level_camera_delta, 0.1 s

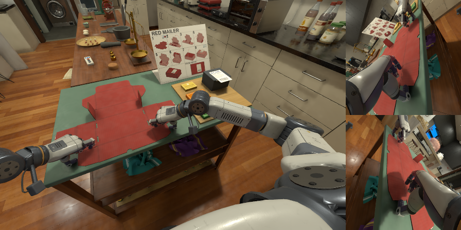R -46 501 400, -20 96 18, -98 -20 1, 32, tips 15 14 108, 16 78 107, 6 43 74, -10 40 66, -21 39 60. L -344 502 268, 0 96 26, -64 20 -74, 32, tips 14 -14 108, 16 -78 107, 6 -43 74, -10 -40 66, -21 -39 60. Base. Camera 1287, 0 72 69, 100 0 0

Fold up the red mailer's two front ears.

R495491497500500501497t502503498m500500500r500500500l500500500 L506491502500500499498t502498499i500500500m500500500r500500499l500500500 B500500500
